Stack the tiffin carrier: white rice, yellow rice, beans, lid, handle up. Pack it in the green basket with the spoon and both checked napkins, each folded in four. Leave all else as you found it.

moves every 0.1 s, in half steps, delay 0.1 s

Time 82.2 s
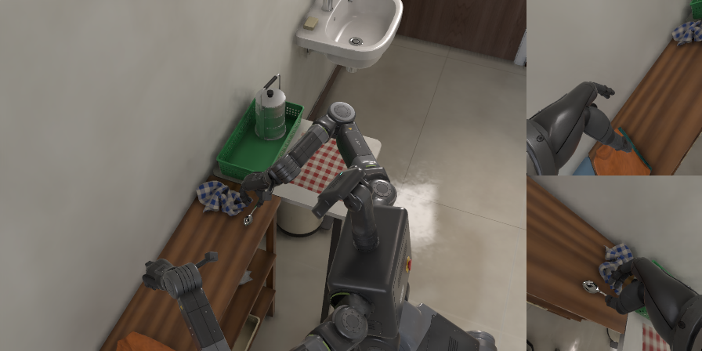C549 R490894569500600500408500540020t515529624i523564625m506564625r490540566l479539560e561851622 L434856468494600506567509426096t515512623i523394624m507394625r490460566l478461560e488843385

R499514503
hold
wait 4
R503498501
hold
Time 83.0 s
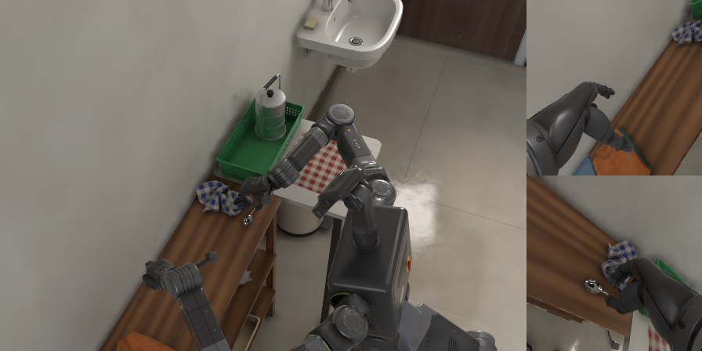C549 R489898569500600500408500540020t515529624i523564625m506564625r490540566l479539560e561854622 L434856468494600506567509426096t515512623i523394624m507394625r490460566l478461560e488843385

hold
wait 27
R503510501
R503522501
R504526501
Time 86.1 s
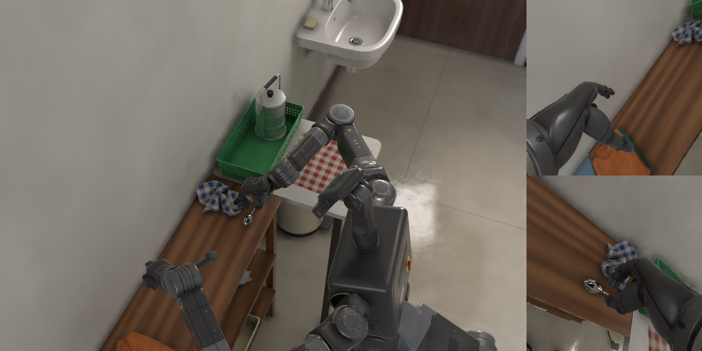C549 R489898569500600500408500540020t515529624i523564625m506564625r490540566l479539560e561854622 L434856468494600506567509426096t515512623i523394624m507394625r490460566l478461560e488842385

R503524501e503504501
R503524501
R503522501
R503522501
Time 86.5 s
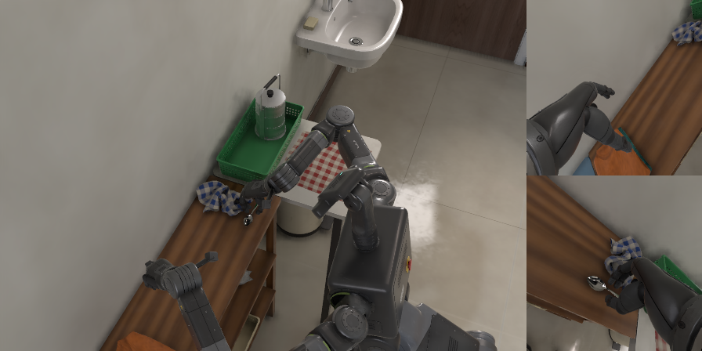C549 R489904569500600500408500540020t515529624i523564625m506564625r490540566l479539560e562856622 L434855468494600506567509426096t515512623i523394624m507394625r490460566l478461560e488842385

R502518499
R502510499
hold
Rt501502500i500497500m500498500
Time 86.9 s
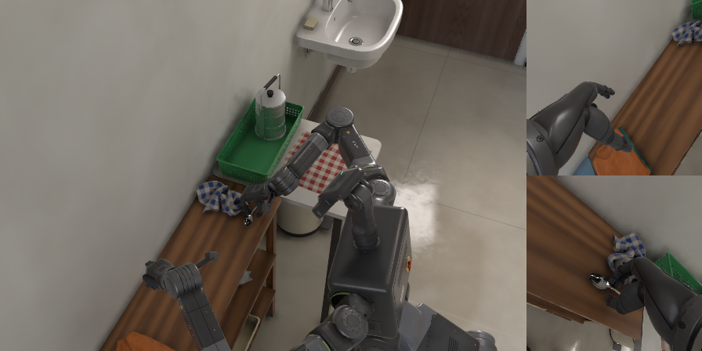C549 R490907570500600500408500540020t514529624i523564625m506564625r490540566l479539560e562857622 L434856468494600506567509426096t515512623i523394624m507394625r490460566l478461560e488842385

Rt501504500i500495500m500495500
hold
Rt500504500i500494500m500495500
Rt500503501i500494500m500495500
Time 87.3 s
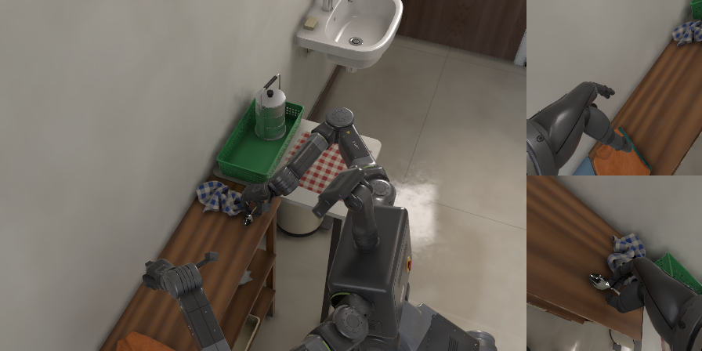C549 R489907570499600500408499540013t515532624i524561626m506560625r490540566l479539560e562857622 L434856468494600506567509426096t515512623i523394624m507394625r490460566l478461560e488842385

Rt500503500i500494499m500495500
Rt500504500i500492499m500495500
Rt500505500i500494500m500495500
Rm500496500
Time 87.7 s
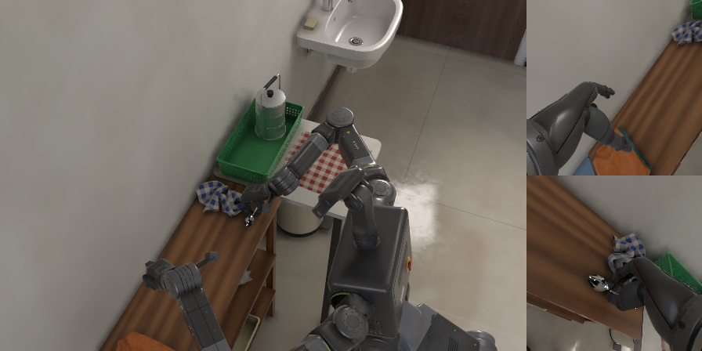C549 R490907569500600500408500540003t515536624i524554626m506554626r490540566l479539560e562857622 L434856468494600506567509426096t515512623i523394624m507394625r490460566l478461560e488842385

Rt500503499i499500499m500498499l500500499
Rt501507497i499498498m500497497r500500498l500500498
Rt501511495i499497497m500495496r500500497l501500497
Rt501511496m500496497r500500497
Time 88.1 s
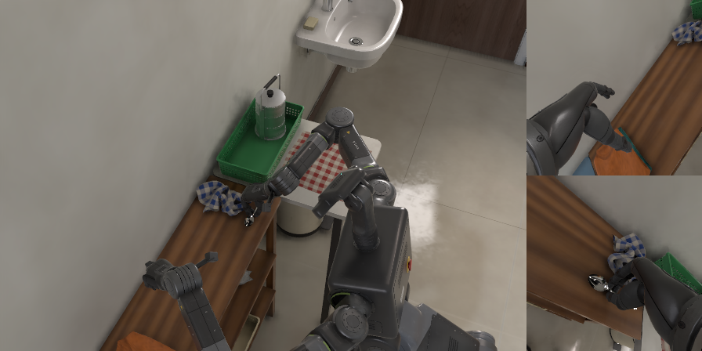C549 R490907569500600500408500540000t515537624i523552625m506552625r490540565l479539559e562857622 L434856468494600506567509426096t515512623i523394624m507394625r490460566l478461560e488842385

Rt501508498i499497499m500497499r500500497l501501497
Rr500500497
Rr500500497l500500498
Ri499497499r500500497l500500498
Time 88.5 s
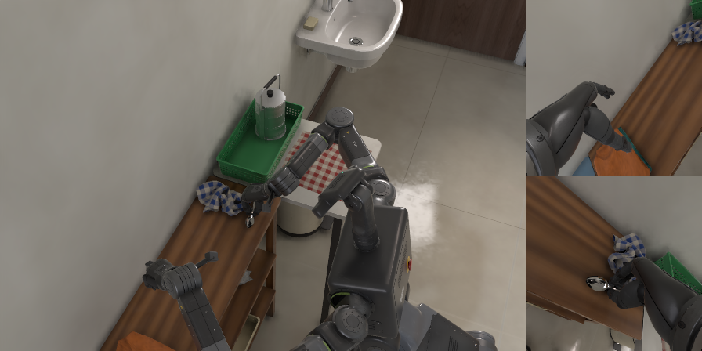C549 R490908569500600500408500540000t515542623i523551624m506550624r490540561l479540555e562857622 L434856468494600506567509426096t515512623i523394624m507394625r490460566l478461560e488842385

Rm499497499l500500498
Rt501506498i500496499r500501497l500501498
Rl500501498
Rm500497499
Rt501507498r499501499l500501499
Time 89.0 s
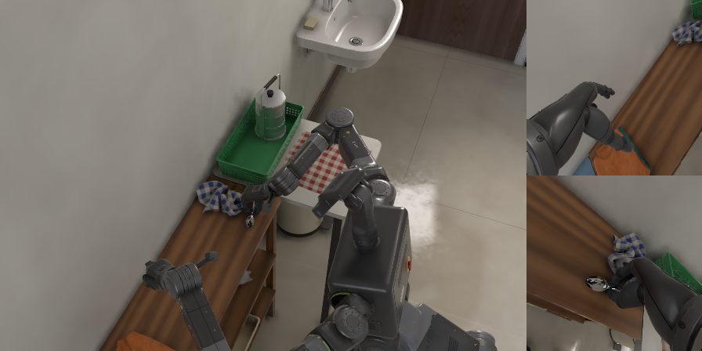C549 R490908570500600500408500540000t515542623i523550624m506550624r490541558l479541552e562857622 L434856468494600506567509426096t515512623i523394624m507394625r490460566l478461560e488842385

Rl500501499
Rm500497499r500501499
Ri499496499r500502499
R502496499m500496498
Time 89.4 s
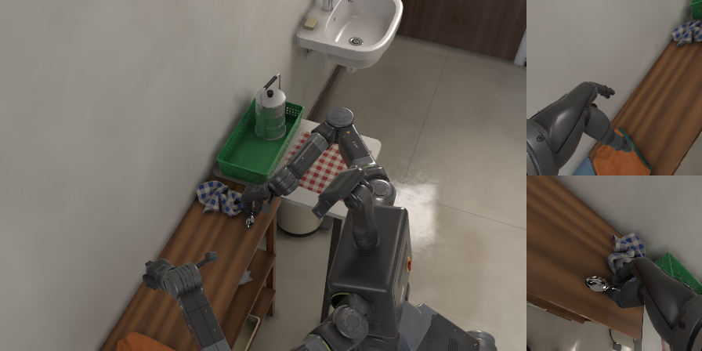C549 R490908570500600500408500540000t515542623i524550625m506550624r490542556l478542551e562857622 L434856468494600506567509426096t515512623i523394624m507394625r490460566l478461560e488842385

R502490499t501508497
R502482499
R502474499
R502468499
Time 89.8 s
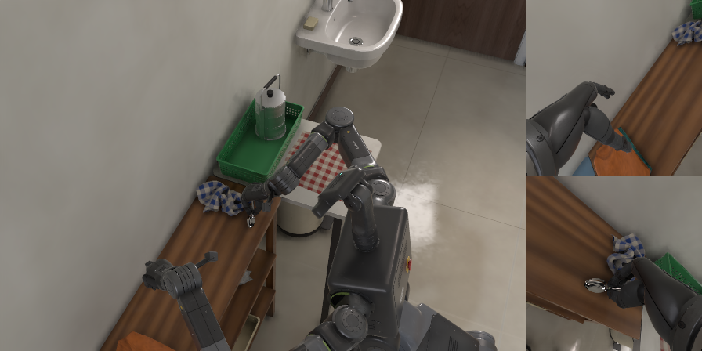C549 R490906570500600500408500540000t516542623i524550625m506549624r490543556l478542551e562857622 L434856468494600506567509426096t515512623i523394624m507394625r490460566l478461560e488842385

R502460499
R502446499t500506498m499497499
R502428499t500505498i499497499m500498499
R501418502t500502500i499499500m500499500r500500501l500500501e496464495
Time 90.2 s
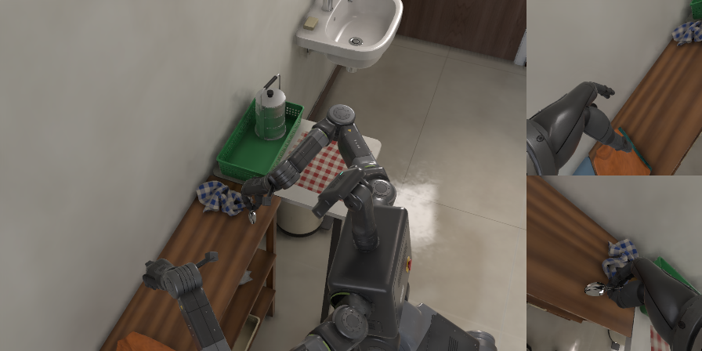C549 R490898569500600500408500540000t516542623i524550625m506549624r490543556l478542551e562854622 L434856468494600506567509426096t515512623i523394624m507394625r490460566l478461560e488842385

R501414502r500499502l501499502e495458493
R502416510500502500500i499498499
R500420523500504500500t500504499r500499502
R496432548500506500500i500497499m500497499l500500501
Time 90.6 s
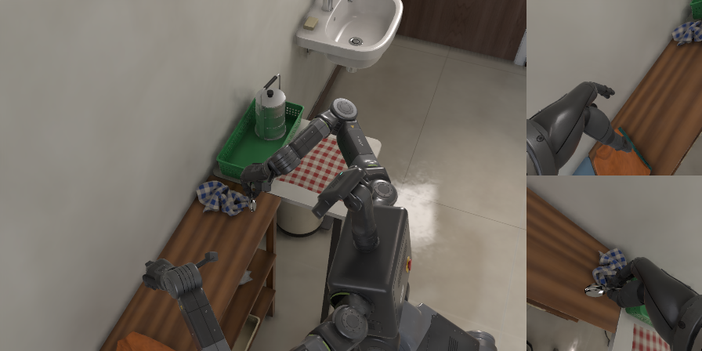C549 R489881570500600500409499541000t515541624i523551625m506550625r490542558l479541553e562846621 L434856468494600506567509426096t515512623i523394624m507394625r490460566l478461560e488843385

R493448575501508502500m500498499
R491468597501510504500t500504498
R491486610504510505500t500505498i499496499m499497499
R490496612504510505500t500506498r500500499
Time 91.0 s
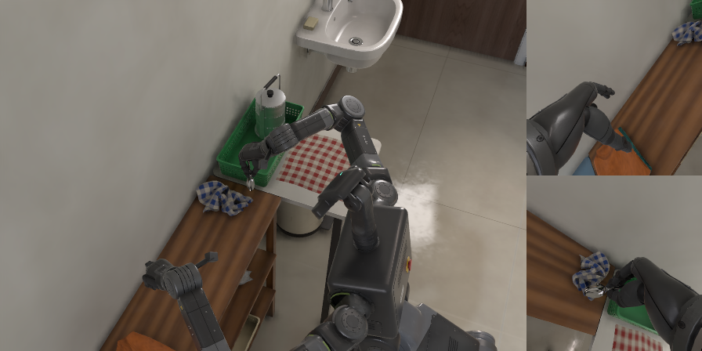C549 R488870584498600501411498546000t515541624i524550625m507549625r490542559l478541553e568845623 L434856468494600506567509426096t515512623i523394624m507394625r490460566l478461560e488843385

R490498612504512505500t500507498m499496499r500501499l500500499e543510508
R489496610502512506500t501509497i498495498m500496498r500501498l500500498
R488496608504512505500t501510497
R490502608503512503500t501511496r500501498l500501499
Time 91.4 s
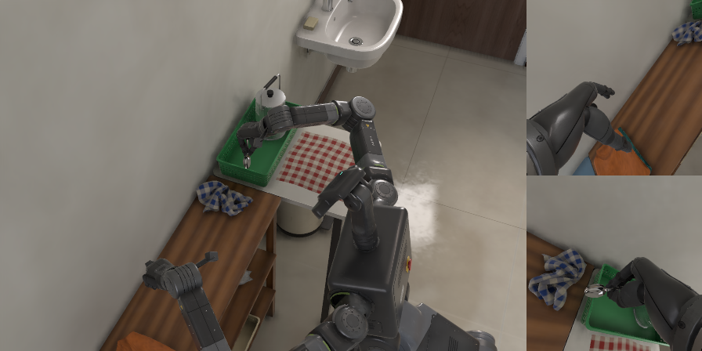C549 R485870608496600503415495552000t515541624i524549625m506548625r490542558l478541553e577848624 L434856468494600506567509426096t515512623i523394624m507394625r490460566l478461560e488843385

R490510601503510503500i498495498m499496498
R493528581501508504500
R496552546501506504500
R499564515l501500499
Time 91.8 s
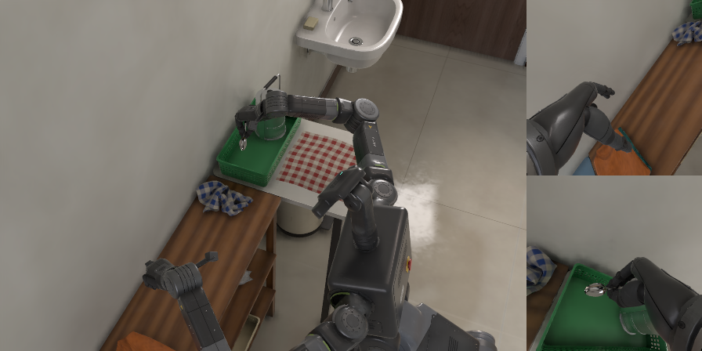C549 R483873628494600504419493558000t515542624i523550625m505548625r490543556l478542551e580851625 L434856468494600506567509426096t515512623i523394624m507394625r490460566l478461560e488843385

R503556501t501508497i499495498
R501536497t501505499i500497499m501498499l501500500
R501516497t500504499m501499499r500499501l500499501
Rr500499502l500499502
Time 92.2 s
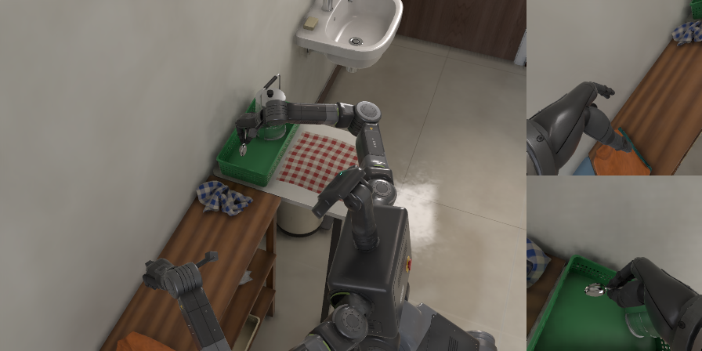C549 R483884631493600505420492559000t515541624i523549625m506548625r490543556l478542551e583854625 L434856468494600506567509426096t515512623i523394624m507394625r490460566l478461560e488843385

Rm500498499r500499502
Rr500499502l501499502
hold
hold
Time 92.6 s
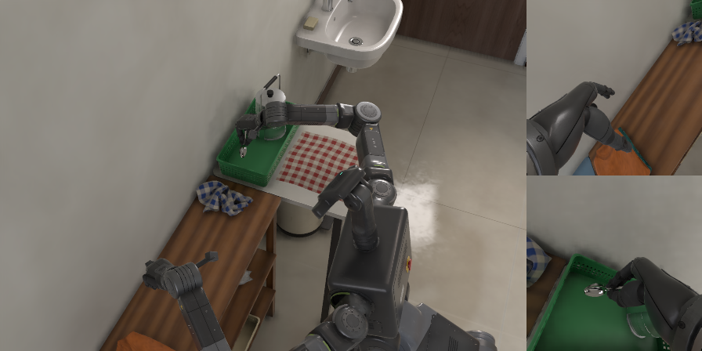C549 R483885631493600505420492559000t515541624i524550626m507549625r490542558l478541553e583854625 L434855468494600506567509426096t515512623i523394624m507394625r490460566l478461560e488843385

hold
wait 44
R502512499
R502528499
R504550499
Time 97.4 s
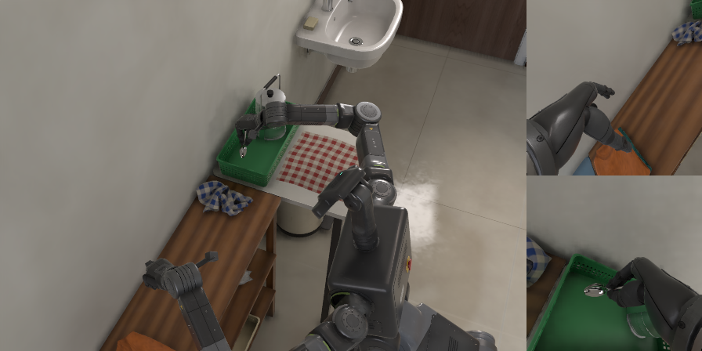C549 R482886631493600505420492559000t515541624i524550626m507549625r490541559l479540554e583855625 L434856468494600506567509426096t515512623i523394624m507394625r490460566l478461560e488843385

R503562501
R503558501
R502544499e504502501
R501534497
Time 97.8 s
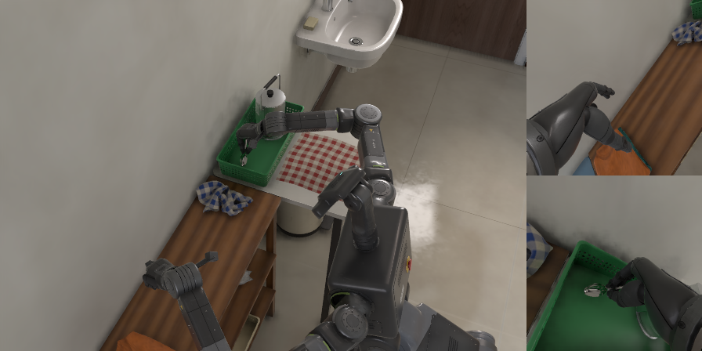C549 R483897631493600505420492559000t515541624i524550626m507549625r490541559l479540554e584857625 L434856468494600506567509426096t515512623i523394624m507394625r490460566l478461560e488843385

R502528499
R502524499
R504522499t500503499i499499499m500500499r500500502l500500501
R501512497t500501500i500501500m500502500l500500502
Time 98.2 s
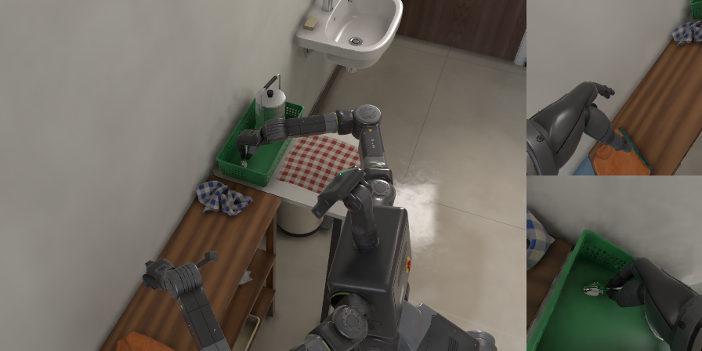C549 R483904631493600505420492559000t515541624i524550625m507549625r490541559l479540554e585858625 L434855468494600506567509426096t515512623i523394624m507394625r490460566l478461560e488843385

Rt500499500i500502500m500503500
Rt500495500i500505500m500505500r500499503l500500502
Rt500489500i501509500m500510500
Rt500486500i500513500m500512500r500499503l500500502
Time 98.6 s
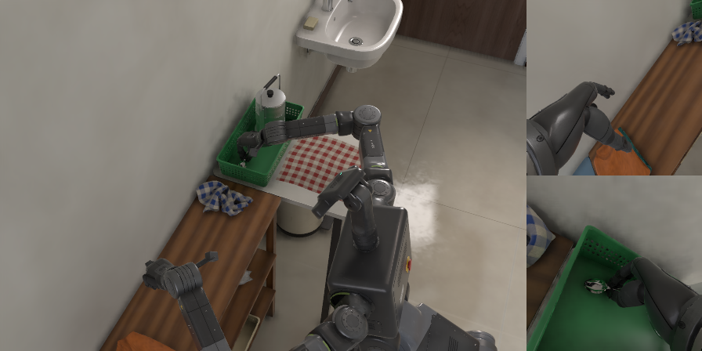C549 R483906631493600505420492559000t515540624i524552625m507552625r490541561l478540556e585858625 L434856468494600506567509426096t515512623i523394624m507394625r490460566l478461560e488843385

Rt500487500i500509500
R502498499t499489500r500500502l500500502
hold
hold
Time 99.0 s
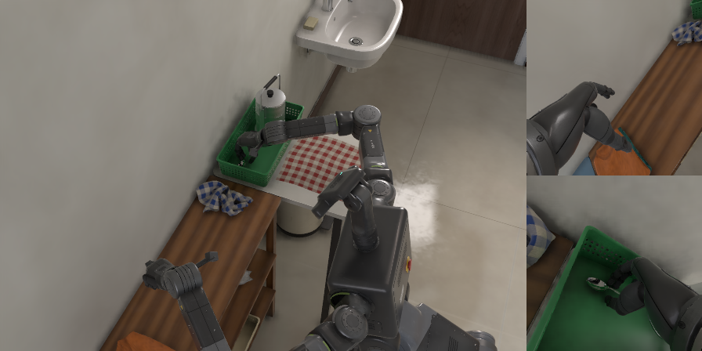C549 R483906631493600505420492559022t515527624i524564625m507564625r491540565l478540558e585858625 L434856468494600506567509426096t515512623i523394624m507394625r490460566l478461560e488843385

Rr500500501l501499501
Rt500498501
Rt500499501
Rt500500501
hold
Rt500501500
Rt500501500
hold
Rt500502500
hold
Rt500502500
Rt500502500
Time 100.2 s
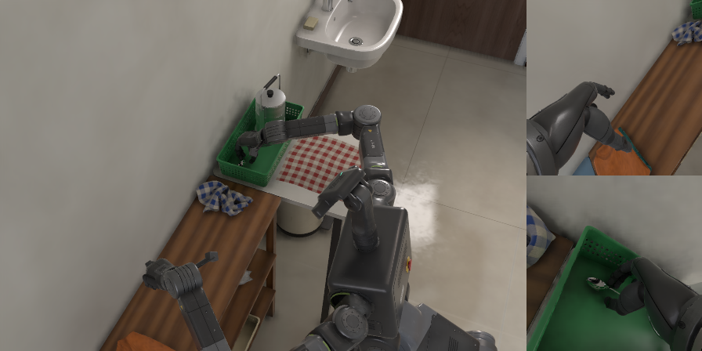C549 R483906631493600504420492559023t515526625i524564625m507564625r491540566l479539559e585858625 L434856468494600506567509426096t515512623i523394624m507394625r490460566l478461560e488843386

Rt500502500
R502496499t500502500 L502500506t500490502i500507501m500504500
R502484499t500502500 L505502519500498500500t500485502i500513501m500510500
R500468500 L506508540t500484501i500514501m500512500
R500450500t500501500 L509512567499496498500t500489500i500511500m500512500
R502436499t500501500 L511518588497494499500t500490500i500511500m500512500
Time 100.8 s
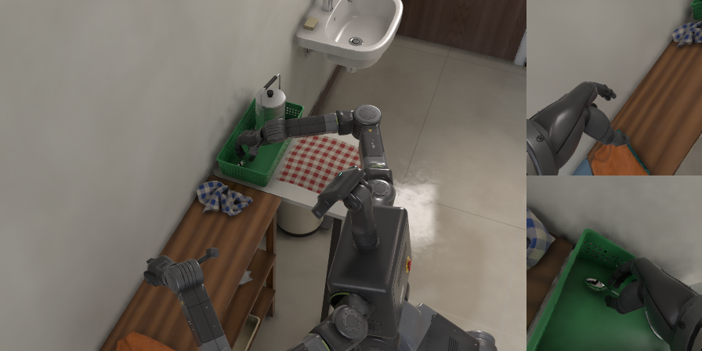C549 R483903631493600505420492559021t515528625i524564625m507564625r491540566l479539559e585858625 L434857472494600506568509427079t515498625i523407626m507403625r490460566l478461560e486842388

R502416499 L513520600497492499500t500488500i500511500m500512500e463480567
R501402497500496500500 L513522602499492498500t500487500i500511500m500512500e463480575
R504396494500488500500 L514520603499492498500t500489500i500512500m500512500e464482583
R510412492499478498500 L513524602499492498500t500491500i500512500m500512500e467486586
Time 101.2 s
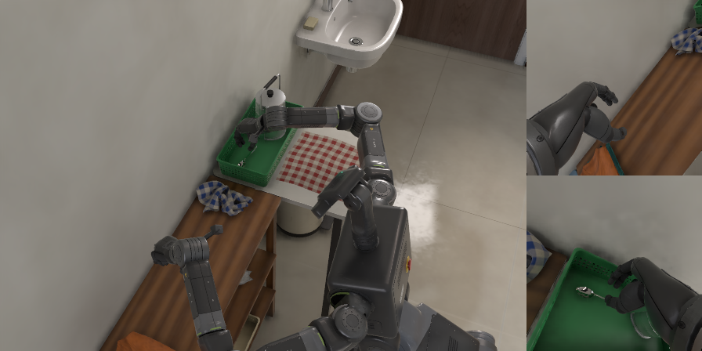C549 R483887631493600505419491558020t515529625i524564625m507564625r491540566l479539559e584855625 L436861492496600504571506430050t515485625i523420626m507418625r490460566l478461560e478839401

R511438490501470496500 L512522604499494498500t500493500i500506500m500511500
R513462489500466494500 L512520602499494498500t500497500i500504500m500505500
R513476489498464494500 L513522602497492499500m500501500
R515480488499462496500 L513522602498492501500t500495499i500505499m500502499r500500499l501500499e487494600
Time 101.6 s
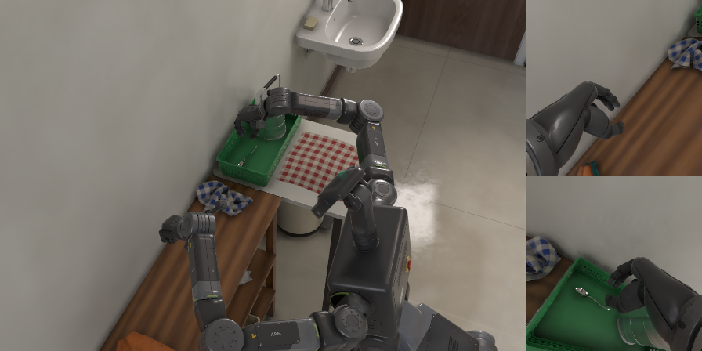C549 R485874629495600503409494542020t515529625i524564625m507564625r491540566l479539559e584852625 L439866514497600503575504434029t515475625i523431626m507431625r490460566l478461560e472836420

R515482488499462496500 L513522602500492500500t500498500i500502500m500501500r500499500l501500500e494496600
R513482489499464496500 L511520600500494500500t500499500i501500500m500502500e500500604
R512482487498464494500 L512522602499494498500e507500608
R512484487499466496500 L513524602499492498500i500499500
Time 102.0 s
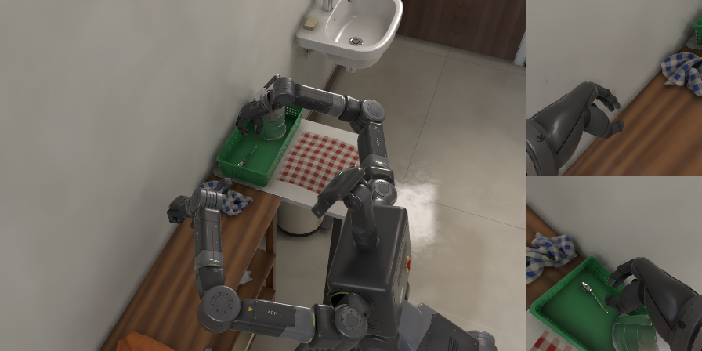C549 R488871628497600501401497516020t515529625i524564625m507564625r491540566l479539559e585852625 L441871536498600501578502438025t515473625i523434625m506432625r490459566l479461560e471835441

R509486490499474496500 L515526601499492498500
R508490493499482498500 L516534596500494500500r500501500
L515546588500496500500
L517562577500496500500
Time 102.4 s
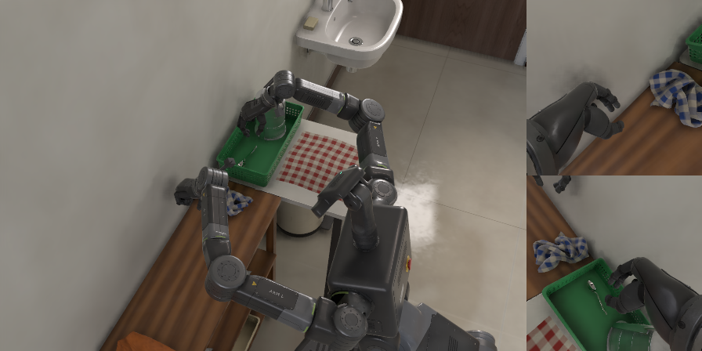C549 R489869626500600500400500497020t515529625i524564625m507564625r491540566l479539559e584851625 L444877557500600500581500442026t515474625i524433626m506433625r490459566l479461560e475837463

L517572560e524536566
L516574543e518538549
L512556528e512532534
L509534514e508520521
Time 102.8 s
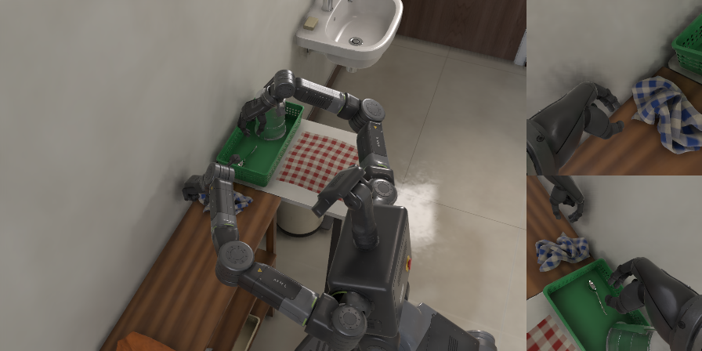C549 R490868626500600500400500496020t515529625i524564625m507564625r491540566l479539559e585851625 L447891571500600499582499443026t515474625i523433625m506433625r490460566l479461560e480845478

R501496496 L506512504
hold
hold
hold
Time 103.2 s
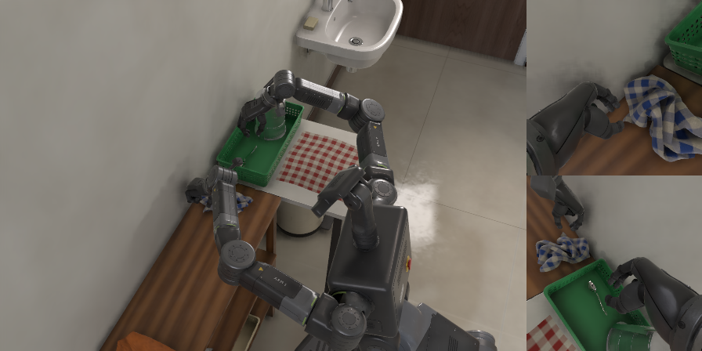C549 R489868626500600500400500496020t515529625i524564625m507564625r491540566l479539559e584851625 L449896573500600499582500443026t515474625i523433625m506433625r490460566l479461560e480847480

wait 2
L500496494
L499496492
R501498496
hold
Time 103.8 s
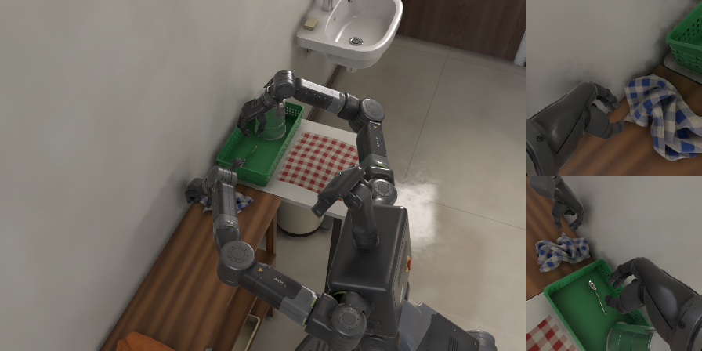C549 R489868626500600500400500496020t515529625i524564625m507564625r491540566l479539559e584851625 L448896572500600500582500443026t515474625i523433626m506433625r490460566l479461560e480847479

hold
hold
L503514497
L502530495e496528501
L502540495e496540499
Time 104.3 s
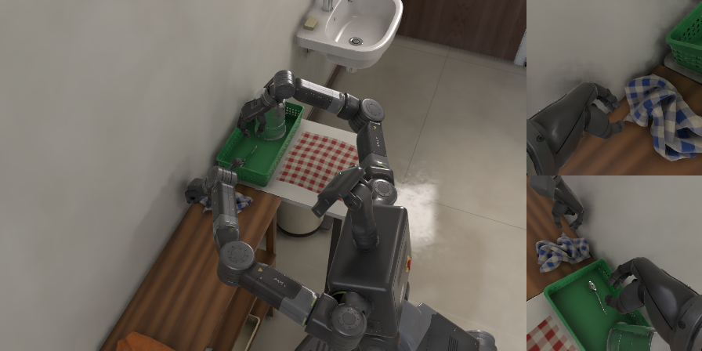C549 R489869626500600500400500496020t515529625i524564625m507564625r491540566l479539559e584851625 L448897572500600500582500443026t515474625i523433626m506433625r490460566l479461560e480847479

R501496497 L503538497e498536501
L503532497
L503526497
L501516497
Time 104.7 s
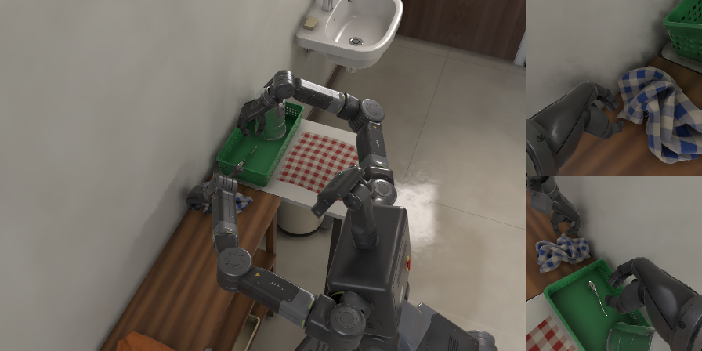C549 R489868626500600500400500496020t515529625i524564625m507564625r491540566l479539559e584852625 L448905572500600500582500443026t515474625i523433625m506433625r490460566l479461560e479854478

L501504497
hold
Lt500496500i500503500m500503500
Lt500494500i500505500m500505500
Li500505500m500505500
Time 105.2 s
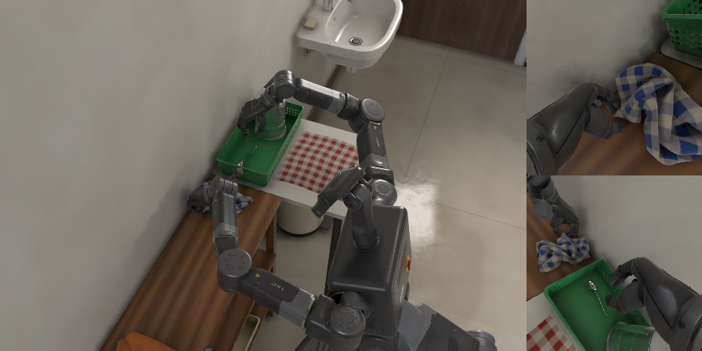C549 R489868626500600500400500496020t515529625i524564625m507564625r491540566l479539559e584852625 L449907572500600500582500443025t515473625i523433626m506433625r490460566l479461560e479855478

Lt500494500i500506500m500505500
Lt500494500i500506500m500505500
Lt500494500i500506500m500505500
Lt500494500i500506500m500505500
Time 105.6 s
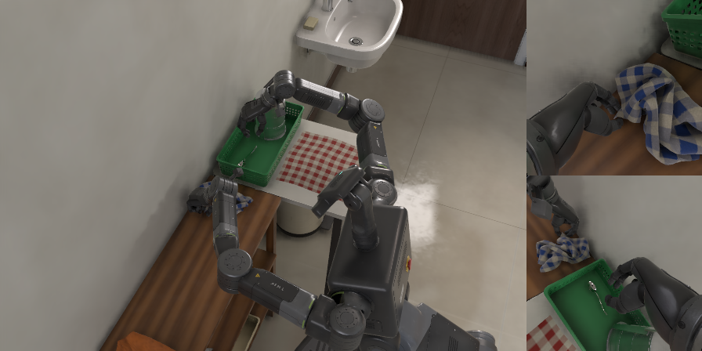C549 R489868626500600500400500496020t515529625i524564625m507564625r491540566l479539559e584852625 L449907572500600500582500443012t515467625i524441626m506440625r490460566l479461560e479855478

Lt500493500i500506500m500505500
Lt500493500i500506500m500505500
Lt500491499i500507499m500506500
Lt500492499m500506500
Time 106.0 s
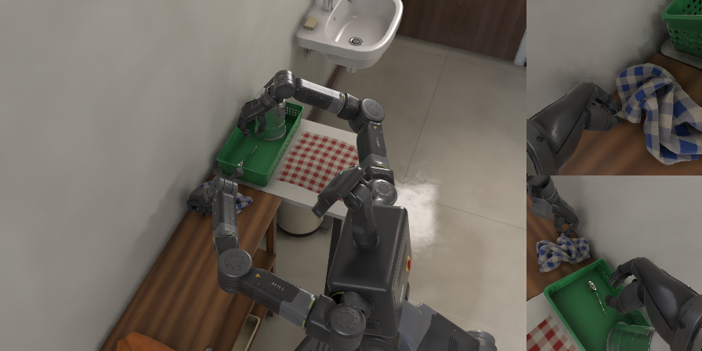C549 R489868626500600500400500496020t515529625i524564625m507564625r491540566l479539559e584852625 L449907572500600500582500443000t515461626i524447626m507446626r490460566l479461560e479855478

Lt500493499m500506500
Lt501493497i499504498m499502498r500500499l500500499
Lt501488497i498506498m499505498r500500497l500500498
Ll500500497
